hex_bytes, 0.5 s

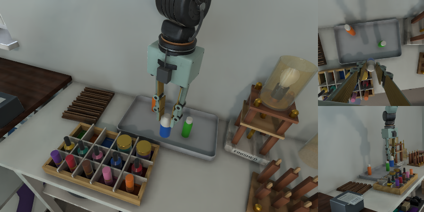R 64 420 419, 2 100 1, 85 -1 -53, 38. Base. Camera 589, 6 67 74, 100 -9 0

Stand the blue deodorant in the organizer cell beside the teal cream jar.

4AA38673D800800800D47800800800
